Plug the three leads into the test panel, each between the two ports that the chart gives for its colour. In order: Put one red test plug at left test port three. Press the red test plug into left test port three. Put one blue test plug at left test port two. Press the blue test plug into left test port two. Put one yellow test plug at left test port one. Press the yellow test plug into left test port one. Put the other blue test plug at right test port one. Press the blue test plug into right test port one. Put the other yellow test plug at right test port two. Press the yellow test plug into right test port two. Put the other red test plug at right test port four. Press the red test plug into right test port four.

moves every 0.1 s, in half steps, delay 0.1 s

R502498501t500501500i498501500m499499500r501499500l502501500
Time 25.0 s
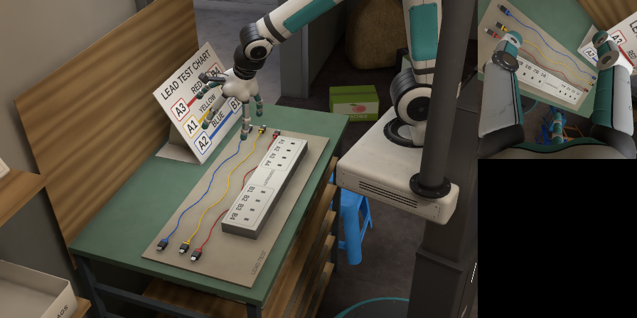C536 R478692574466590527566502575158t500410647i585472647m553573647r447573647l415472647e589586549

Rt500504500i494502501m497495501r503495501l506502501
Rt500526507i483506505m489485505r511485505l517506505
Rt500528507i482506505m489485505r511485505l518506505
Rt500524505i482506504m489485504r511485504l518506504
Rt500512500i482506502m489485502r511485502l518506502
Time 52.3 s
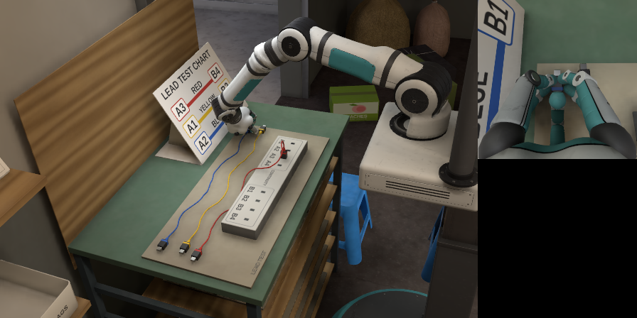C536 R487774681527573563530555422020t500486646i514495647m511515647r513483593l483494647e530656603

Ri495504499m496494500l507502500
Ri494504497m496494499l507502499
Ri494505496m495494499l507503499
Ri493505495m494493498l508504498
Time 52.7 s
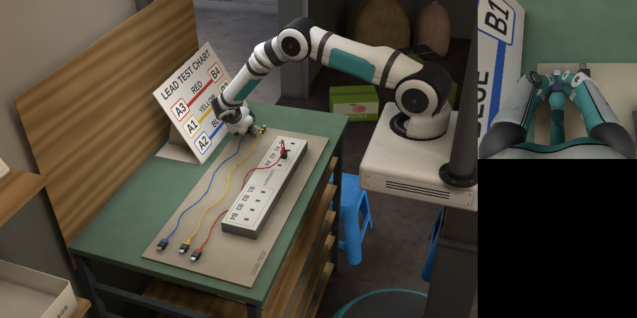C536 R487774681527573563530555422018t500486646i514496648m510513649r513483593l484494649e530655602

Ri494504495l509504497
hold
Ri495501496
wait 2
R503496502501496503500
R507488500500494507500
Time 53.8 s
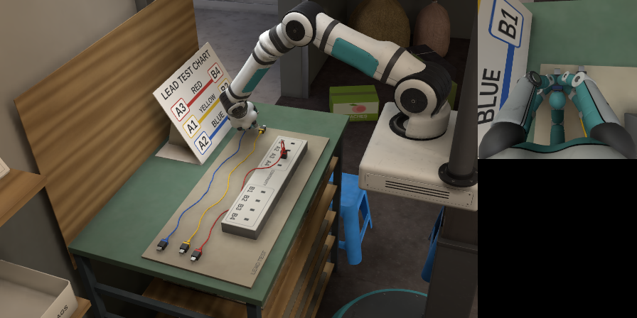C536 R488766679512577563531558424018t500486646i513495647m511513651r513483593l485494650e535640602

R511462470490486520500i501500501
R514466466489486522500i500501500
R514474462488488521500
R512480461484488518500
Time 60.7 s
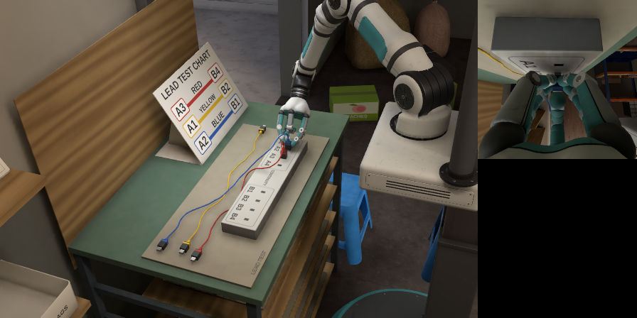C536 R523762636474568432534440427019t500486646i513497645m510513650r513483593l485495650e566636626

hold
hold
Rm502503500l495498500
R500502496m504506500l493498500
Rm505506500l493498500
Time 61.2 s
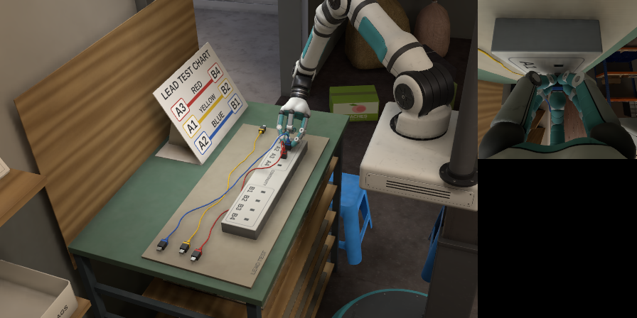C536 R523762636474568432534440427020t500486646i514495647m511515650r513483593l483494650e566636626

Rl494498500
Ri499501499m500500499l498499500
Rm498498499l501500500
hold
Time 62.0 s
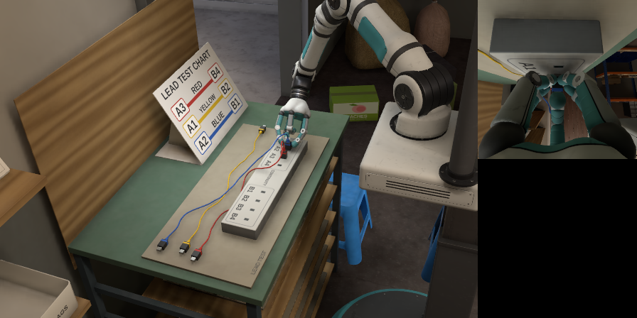C536 R523763636474568432534440427021t500486647i513496646m512517650r513483593l480493650e566636626

R502484501i500499501
R502476501502502501500m500501499l499500499
R501470498502504501500m501502498l498499498
R500468493503504499500m502504499l497499499
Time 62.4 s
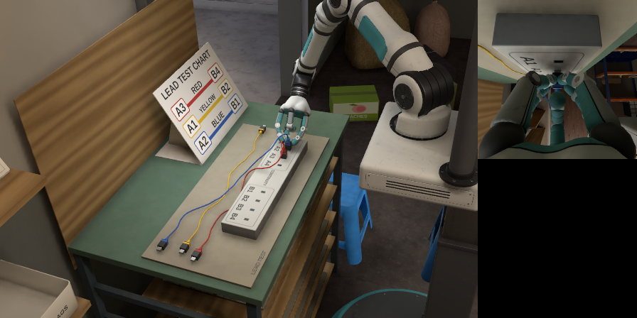C536 R523759636473568432533441427021t500486646i513495647m512517649r513483593l480493649e567632625

R497470489m502503499l498499499
R497482486502502501500m501502499
R497496486l499500499
R498504492
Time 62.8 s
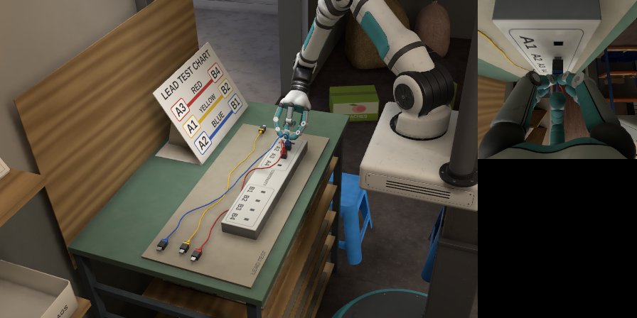C536 R522754634471569434532442425023t500486646i513495647m514519647r513483593l478493647e568628622

R500506496
R501508498i501500500
R502512497i502499500
R502514497t500497502i503497501
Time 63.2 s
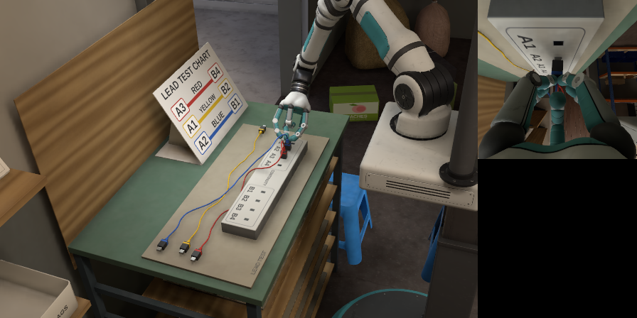C536 R522756634471569434532442425022t500488645i512498646m514520647r513483593l477493647e567629623

R502516497t500494503i505493502
R503518495t500489506i507489505
R503518495t500485507i508485506
R501516494t500482508i507485505
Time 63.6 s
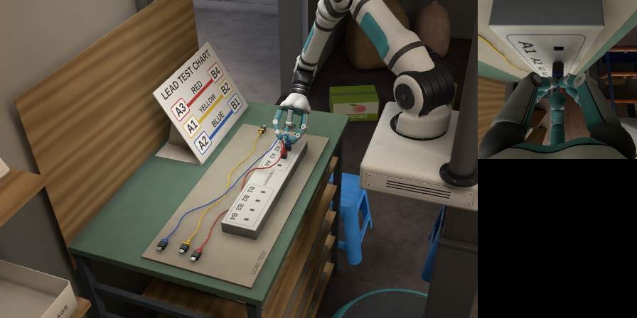C536 R522757634471569434532442425021t500490645i512498645m514520647r513483593l477493647e567631624

R500516493
hold
Rt500495502i503498502
Rt500493503i504497504
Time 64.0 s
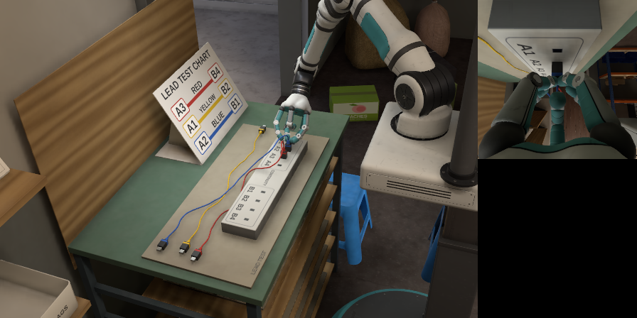C536 R522758634471569434532442425021t500490645i512497645m514520647r513483593l477493647e567631624

Rt500490504i504496504
R498512492t500486506i504493504
R499508490t500481508i507489505
R498502492t500478509i509486506
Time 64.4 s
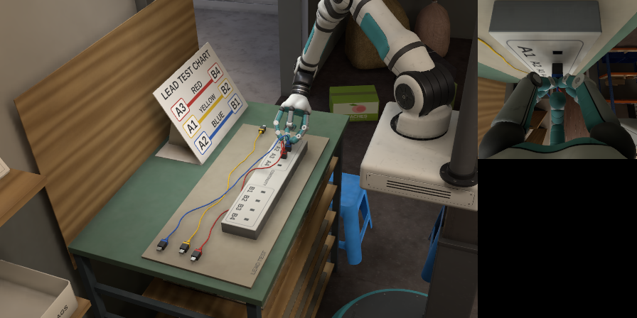C536 R523758634471569434532442425021t500490644i510498645m514520647r513483593l477493647e567631624

R499492497502502501500
R503482507506504501500
R506480520508506502500t500502500i501504500
R507478530510508506500i497509497
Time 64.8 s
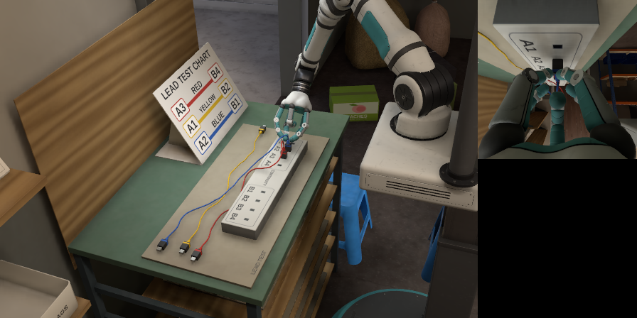C536 R523755636469571437530445422031t500474651i517489650m514520647r513483593l477493647e569627622

R502482536523514512500i496508497
R493488535536520515500i498502499
R486494531542520512500
R481498531546518509500
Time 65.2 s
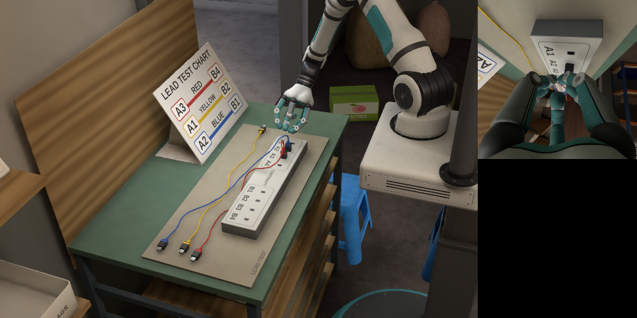C536 R521752645456580459524467409023t500486647i514496647m514520647r513483593l477493647e574619618

R479500531547516503500
R477500530548512499500
R476502528548508494500
R476502528547506489500
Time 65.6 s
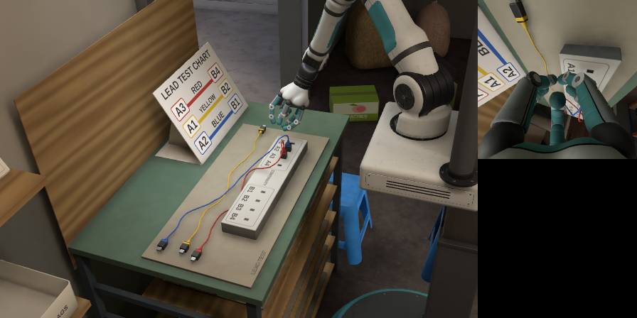C536 R515753653453588493515500401023t500486647i513496647m514520647r513483593l477493647e572612610

R473502528546504486500
R472504530544504482500
R473506528541504478500
R471504529541502475500
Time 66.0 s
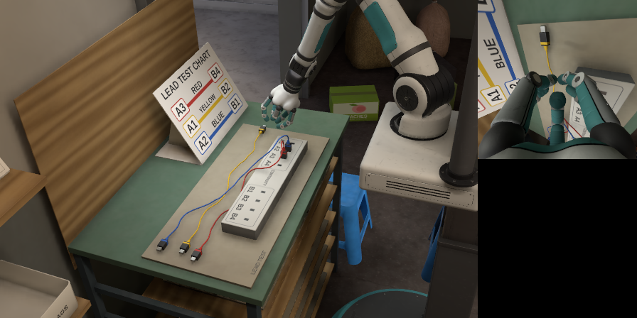C536 R510755660465591523515530406023t500486647i513496647m514520647r513483593l477493647e565611604

R472504527536502475500
R474506524529502475500
R475510522526504473500
R473514526527506472500
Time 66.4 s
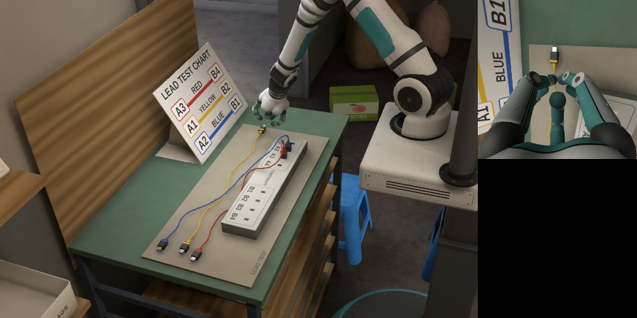C536 R505756667483588544521547414023t500486647i513496647m514520647r513483593l477493647e555615601

R472518527527506467500
R472522527526510464500
R474528524522512464500
R478532517516514465500
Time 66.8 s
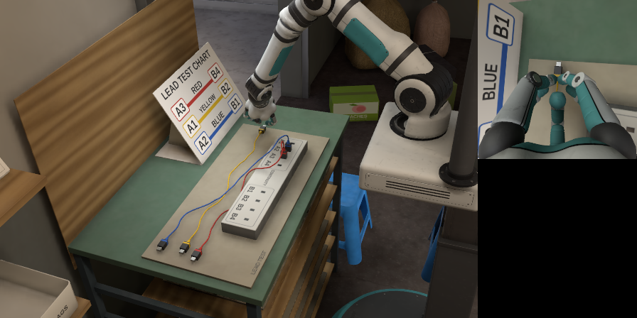C536 R499761673508580560529556422023t500486647i513496647m514520647r513483593l477493647e542628600

R485532510511514470500
R493526503507510481500
R499518502503504490500
R502508501502502497500
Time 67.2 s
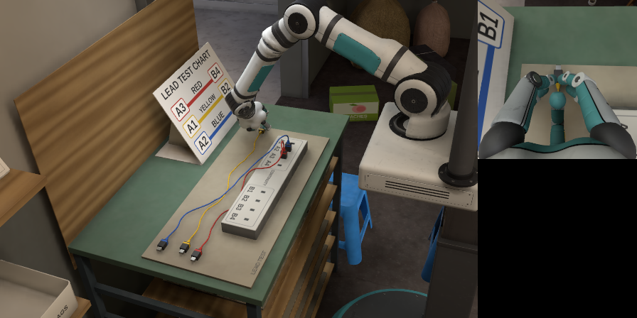C536 R498767674525574563532555423023t500486647i513496647m514520647r513483593l477493647e535640600

R502504501
hold
R502500501
hold
hold
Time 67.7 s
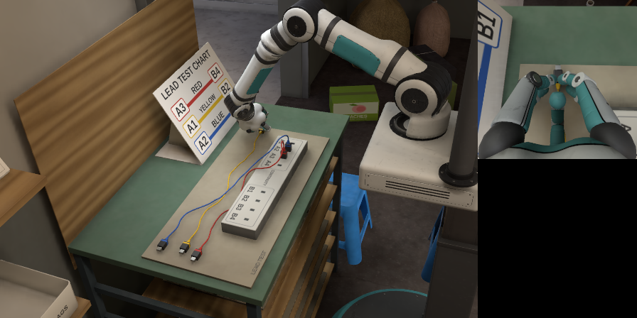C536 R498768674526573563532555423023t500486647i513496647m514520647r513483593l477493647e534641600

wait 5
R505502503
R506508509
R510516515
R511520516
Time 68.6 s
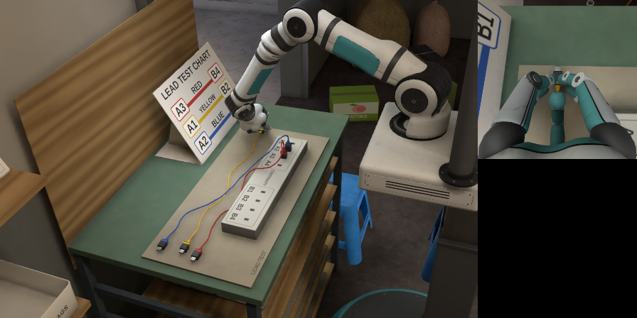C536 R499770676526573563532555423023t500486647i513496647m514520647r513483593l477493647e534643602

R510520515
R507518511
R506514506
R503506502
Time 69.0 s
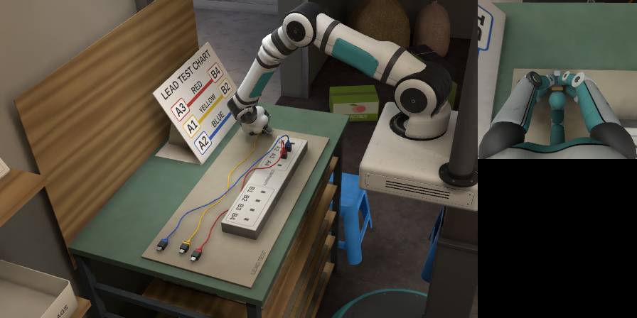C536 R500774679526573563532555423023t500486647i514496647m514520647r513483593l477493647e534646604

hold
Ri499499499
Ri498500498
hold
Rt500499500i500499499m496494500l507502500
Ri498500500
Ri498501500m496494500l507502500
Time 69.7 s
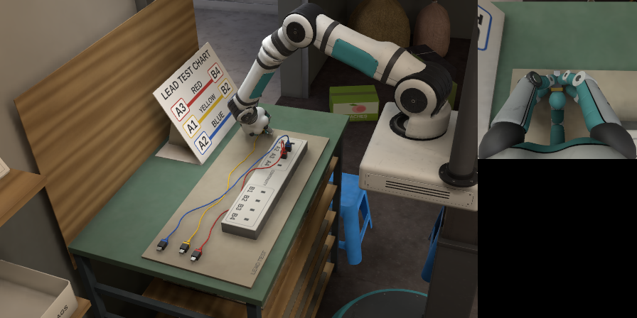C536 R500774679526573563532555423022t500486647i514495646m512518647r513483593l479493647e534646604

Ri497502501m496494500l507502500
Rm495493499l507502500
Ri497503499m496494499l507502499
Rm495494499l507503499
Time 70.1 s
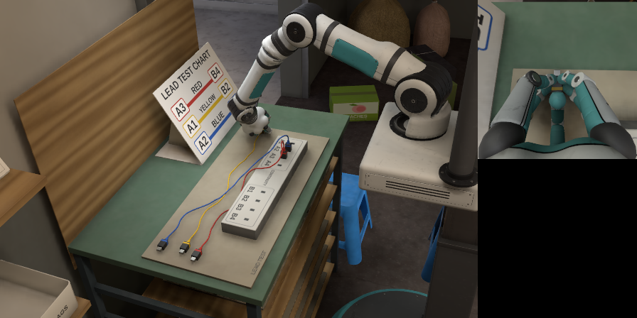C536 R500774679526573563532555423019t500485647i514495648m510513649r513483593l484494649e534646604

Ri497503496m494492497l509505497
Ri499503497
R503502502i500501498
hold
hold
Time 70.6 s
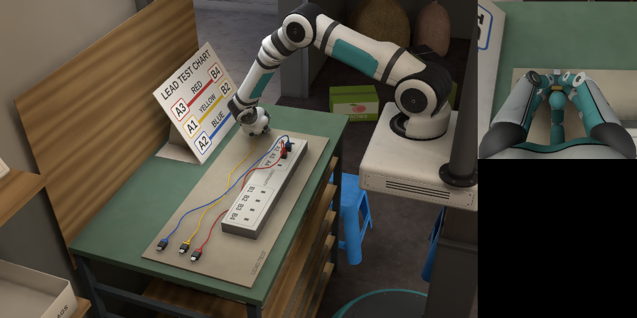C536 R500774679526573563532555423018t500485647i514497646m510512650r513483593l485493650e534646604

Ri500498501
R503500502500498500500i499497502
R506492501500496504500
R507482500497494512500i498498502
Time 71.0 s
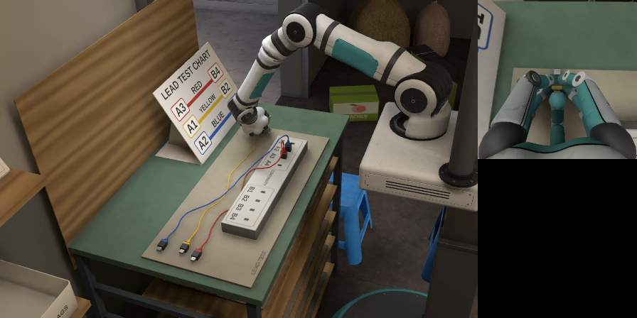C536 R500774679524573563533556423018t500485647i514494647m510512650r513483593l485493650e535645604

R509462496492490521500i499500500
R512448488490488529500i500501499
R511444478486486534500
R509450470482486534500
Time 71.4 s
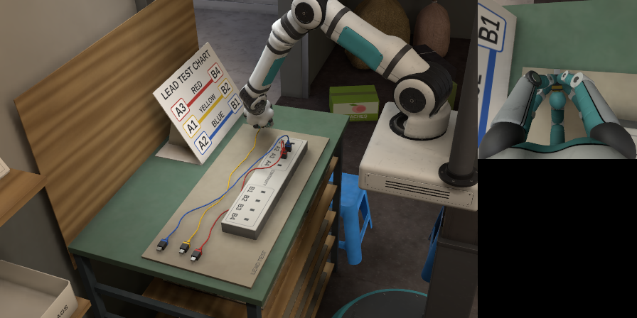C536 R501765676503581559528556422018t500485647i513495647m510512650r513483593l484494650e543629603

R506458464479486531500
R503468460477488530500
R504478455473488528500
R504486455472488527500
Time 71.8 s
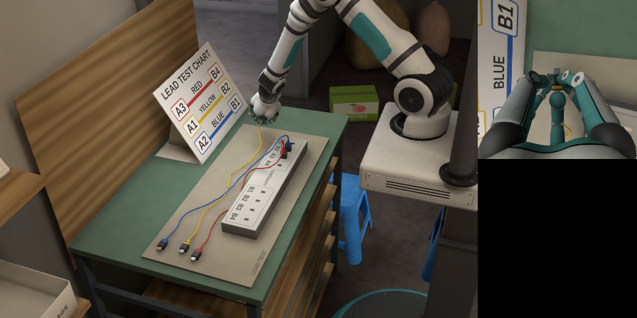C536 R501758667479587544524548416018t500485647i513495647m511511650r513483593l484494650e554617602

R500492458471490525500
R500494458468490522500
R502494459466490521500
R506494459464492518500
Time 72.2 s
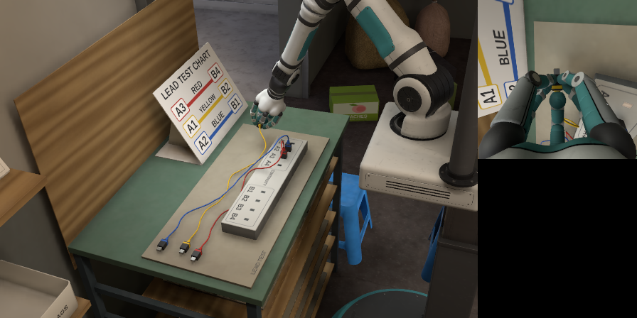C536 R500756657462590521524532408018t500485647i513495647m511511650r513483593l484494650e560613603

R512494461463492515500
R520492463462492512500
R529492471460494508500
R539494479459496506500
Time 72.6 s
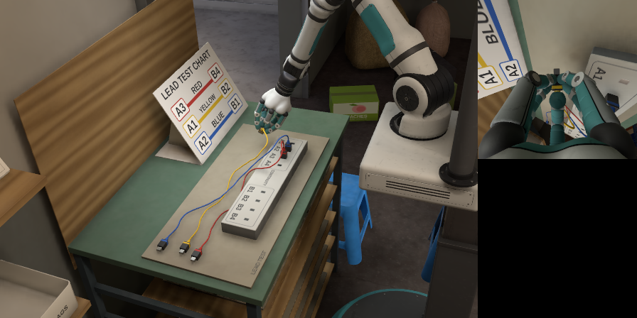C536 R504755648454588494527507404018t500485647i513495647m511511650r513483593l484494650e565613607

R547494489460498504500
R550494495460498501500
R549494500460496497500
R551498501461494495500
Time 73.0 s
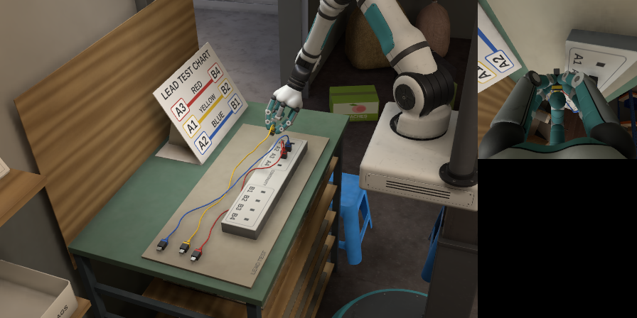C536 R514753646454582467528479406018t500485647i513495647m511511650r513483593l484494650e571618615

R549498500463492492500
R548502501462490489500
R542508500464488485500
R535516500469488486500
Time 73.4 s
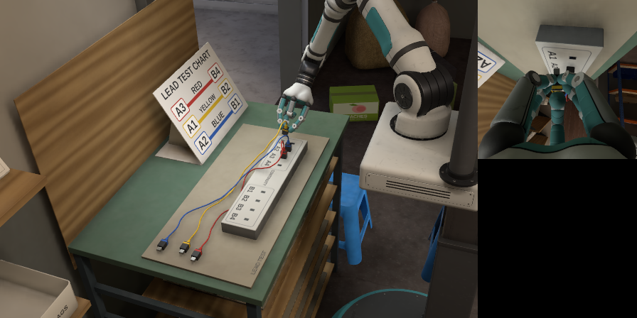C536 R524754646463573443531452418018t500485647i513495647m511511650r513483593l484494650e573627624

R521518501478490489500
R510518499488492493500
R504512498495496497500
R501508498
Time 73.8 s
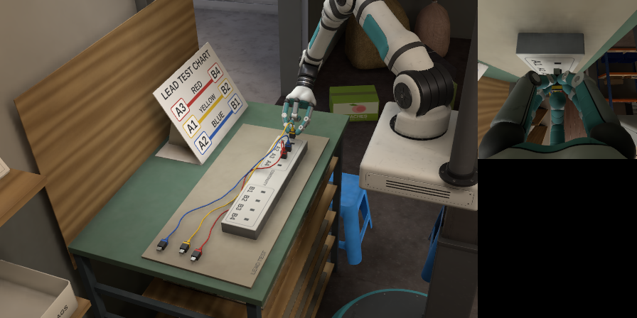C536 R527758646471568433532441426018t500485647i513495647m511511650r513483593l484494650e571636629

R501502498500500500500
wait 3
R499498497
R500498496
R500498496
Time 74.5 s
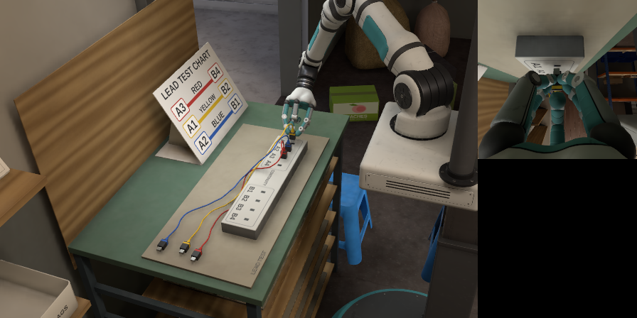C536 R527758646471568433532441426018t500485647i513495647m511511650r513483593l484494651e571636629

hold
hold
Ri500502499m490491493l514506492
hold
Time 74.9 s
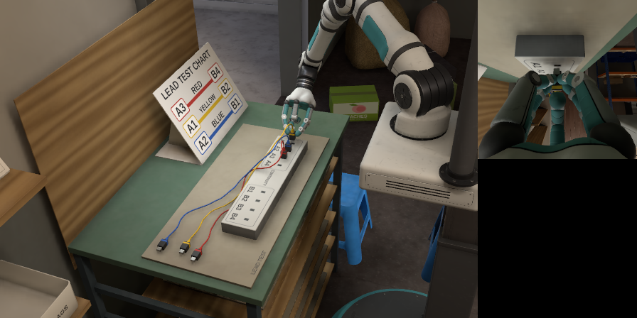C536 R527758646471568433532441426018t500485647i513495647m511511650r513483593l485494650e571636629

Ri500503499
Rm490490493l512507493
Ri499501499
Ri498500499l511508494
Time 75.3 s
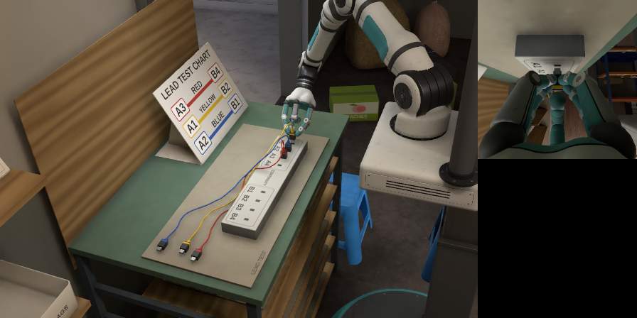C536 R527758646471568433532441426018t500485647i514497646m511511650r513483593l486493650e571636629

hold
hold
hold
R501500498501498498500
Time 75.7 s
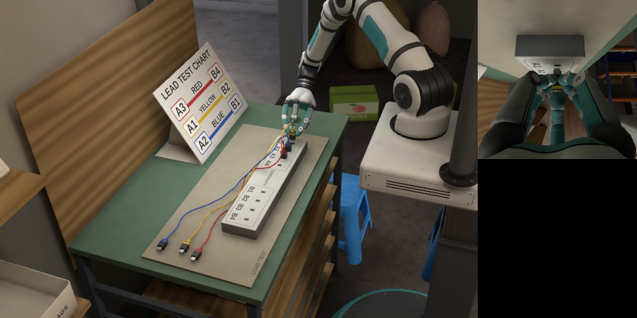C536 R527758646471568433532441426018t500485647i514496646m511511650r513483593l485494650e571636629

R499502497500496496500
R499502497
R501502498
R503504499
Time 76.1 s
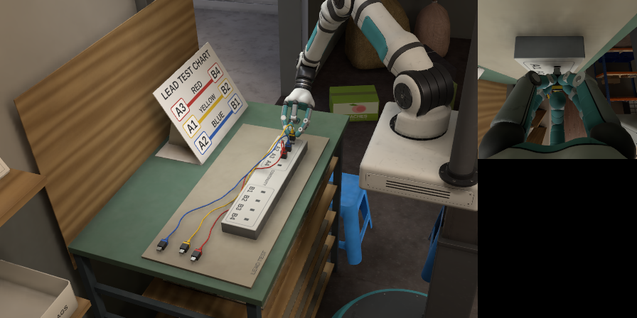C536 R527759646474569432532440427018t500485647i514496646m511511650r513483593l485494650e570637629

R501504498
R500502500
R498500499
R502500497
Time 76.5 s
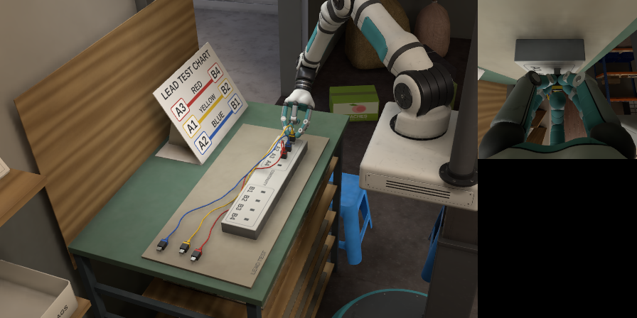C536 R527760646473569432532440427018t500485647i514497646m511512650r513483593l485494650e570638629

R505502496
R504502498
R501504498
R498506499
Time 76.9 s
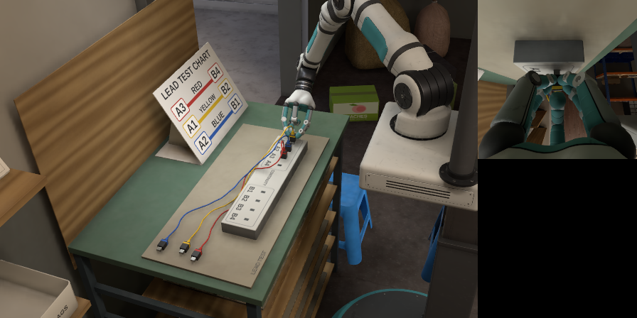C536 R527761646473569432532440427018t500485647i513497646m510512650r513483593l485494650e570638629

R499508497
R500508496i501498501
Ri501497502
R501504498i502497503
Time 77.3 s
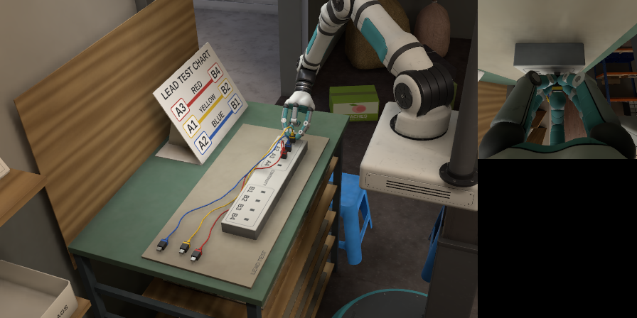C536 R527762646473569432532440427018t500485647i514495647m510512650r513483593l485495650e570639630

Ri500499501
Ri499501499m491488493
hold
R500502496m502503500l494498500
Rm504506500l493498500
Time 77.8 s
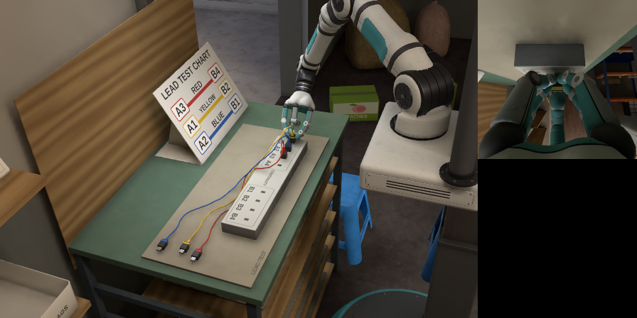C536 R527762646473569432532440427019t500485647i513495647m510513650r513483593l484495650e570639630

Ri500501500m504506500l493498500
Rm504506501l495498501
Rm501501501l500500501
Ri500501499m499498500l502501500
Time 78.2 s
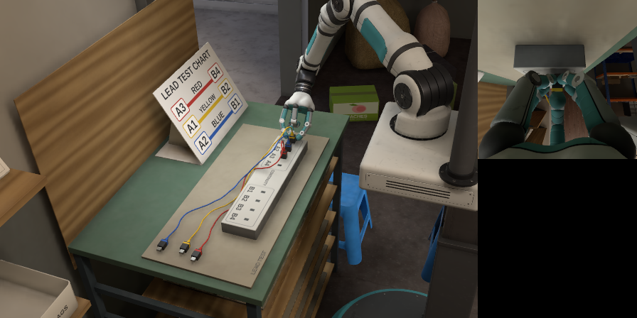C536 R527762646473569432532440427024t500485647i514495647m514519650r513483593l477493650e570639630

Rl503501500
hold
Rt500501500m499499500
hold
Ri500499501
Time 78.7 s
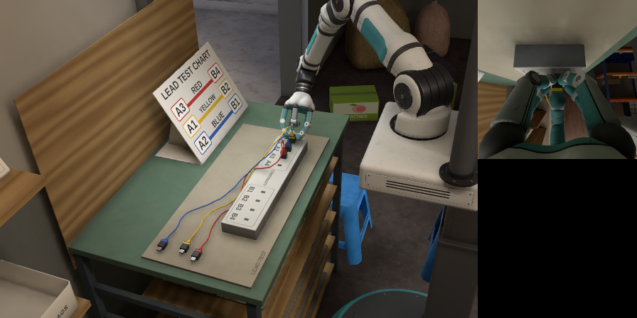C536 R527762646473569432532440427021t500486647i514495647m512516650r513483593l480494650e570639630

Rm500501499l500500499
Rm502503499l497499499
Rm503505500l494498500
R503492499m502503499l495498499
R502484501502500501500m500501498l499499498
R502476501m500500498
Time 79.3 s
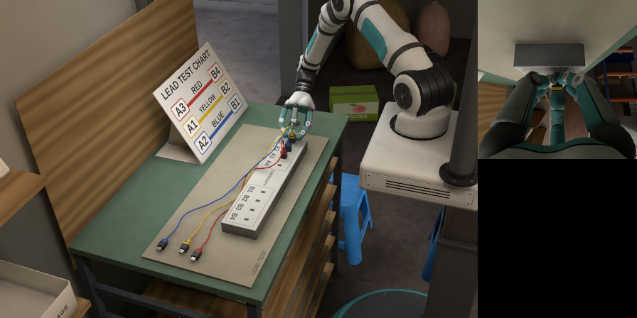C536 R527761646473569433532441426023t500486647i514495647m514519648r513483593l476492649e570638629

R499470497502502501500m500500498l501500498
R498468492
R497470489502502501500
R497482486
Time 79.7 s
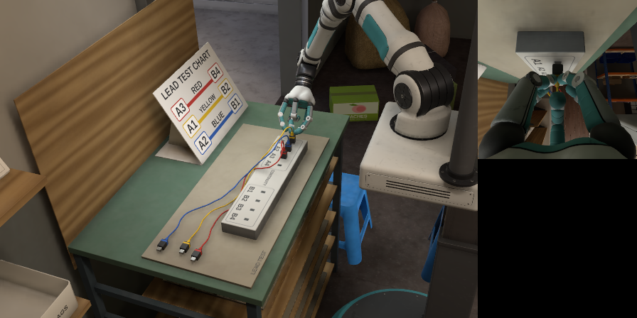C536 R527755645472570434532442425023t500486647i514495647m514519646r513483593l477492647e571633627

R497494486
R497504489
R500506496
R503510499t500499500
